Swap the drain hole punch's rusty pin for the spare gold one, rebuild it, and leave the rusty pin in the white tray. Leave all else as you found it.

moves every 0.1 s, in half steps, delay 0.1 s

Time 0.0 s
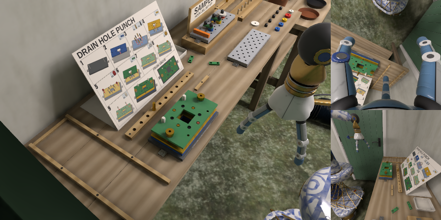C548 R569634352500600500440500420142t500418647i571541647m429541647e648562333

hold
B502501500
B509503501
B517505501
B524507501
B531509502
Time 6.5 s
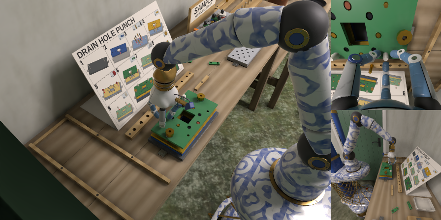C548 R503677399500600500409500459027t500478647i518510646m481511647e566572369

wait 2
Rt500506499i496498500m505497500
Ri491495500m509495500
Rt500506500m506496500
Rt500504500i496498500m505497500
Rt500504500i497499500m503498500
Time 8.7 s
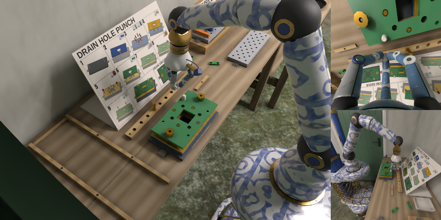C548 R516670435500600499401500485009t500486646i510505646m490506646e568576381

R536504600500518500500m513493493
R535510599500518500500
R531526589503518500500
R526544570503518500500
R516548547503514500500
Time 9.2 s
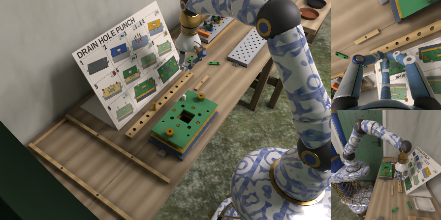C548 R526673462500600499400500503009t500486646i510505646m490506646e567586396

R507540521
R503528506501502501500
R501516501
R500508500
hold
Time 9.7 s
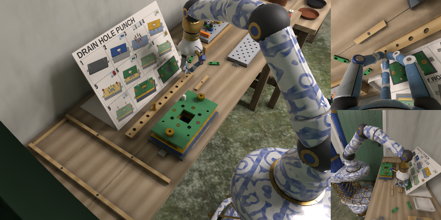C548 R528682468500600500400500510009t500486646i510505646m490506646e565591402

R500500500
hold
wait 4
R500508500
R499518501
R499520501
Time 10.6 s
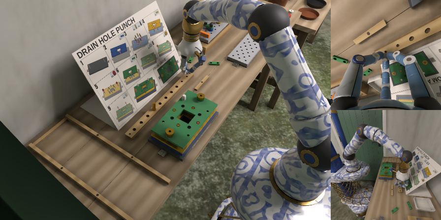C548 R528684468500600500400500510009t500486646i510505646m490506646e565591402

R499514501
R500512500
R500512500
R500508500
hold
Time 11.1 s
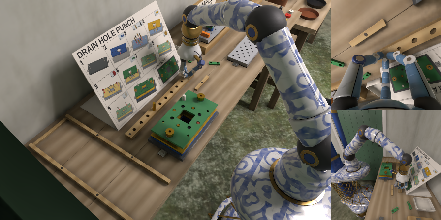C548 R528688469500600500400500510009t500486646i510505646m490506646e564593403

hold
Rt500507497i491495495m509494495
Rt500502499i497498498m503498498
Rt500499500i501500500m499500500
Rt500499500i501501500m499501500
Rt500498500i502501500m499501500
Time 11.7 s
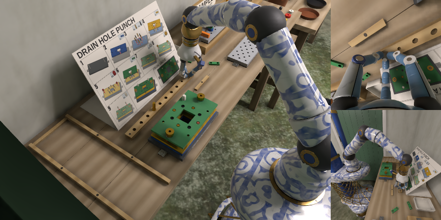C548 R528688469500600500400500510011t500485646i510506646m489506646e564593404

Rt500498500i502501500m498501500
Rt500494500i506503500m494504500
R500496500t500495500i506504500
R500482500t500497500m495503500
R500464497i503502501
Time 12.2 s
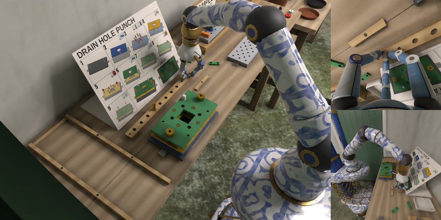C548 R528688469500600500400500510022t500479646i515508646m484509646e564593403

R501442493500494500500
R500428486500486500500
R495426462500476500500
R492436436499468499500
R489458414499468499500
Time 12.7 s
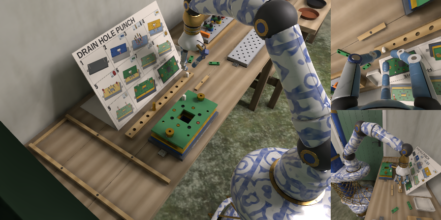C548 R527672464499600501400499499026t500479646i518510647m482511646e568586397

R488480401499470499500
R486492397499472499500
R485496398499472499500
R485500407499476499500
R489504419497480500500
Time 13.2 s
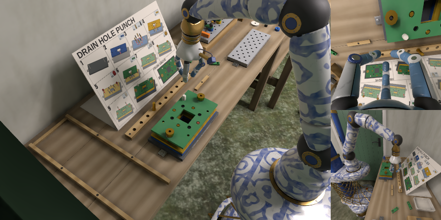C548 R524666438500600501404500471026t500479646i518510647m482511646e574573381

R492510445497484500500
R495514470499490499500
R498514487
R499510496
hold
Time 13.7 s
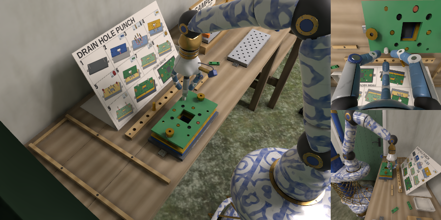C548 R522669425500600500409500459026t500479646i518510647m482511646e576570375

hold
hold
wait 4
R501510501
R501522501
R500526500
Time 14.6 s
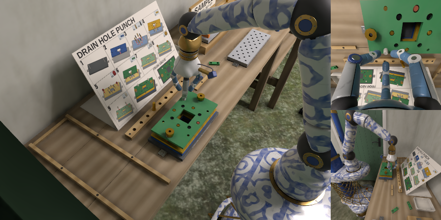C548 R522670425500600500409500459026t500479646i518510647m482511646e575571376

R500526500
R500522500
R500514500
R500506500
R500502500
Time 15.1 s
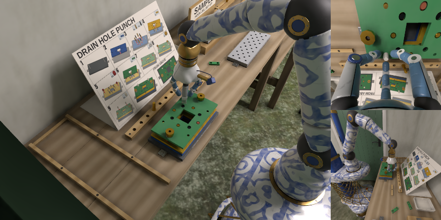C548 R522677425500600500409500459026t500479646i518510647m482511646e573572378

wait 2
Rt500502500i497498500m502499500
Rt500508500i495497500m507496500
Rt500510500m509495500
Rt500505500i495497500m504497500
Rt500504500i495497500m504497500
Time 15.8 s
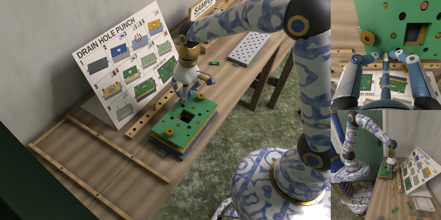C548 R522677425500600500409500459016t500485647i515508647m486508647e573572378

Rt500502499i495497498m504498498
Rt500506497i492495495m508495495
Rt500509495i488493492m512493492
R500498500m511494493
R500488500500504500500t500506497i491496496m508496496
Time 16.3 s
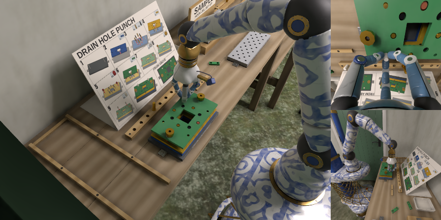C548 R522677425500600500409500459009t500488646i512506646m489506646e573572378

R500476503500508500500
R500468523500516500500
R500468548500526500500i491495495
R504480576500530500500e480518528
R504496596500532500500t500506497m509495495e471532544
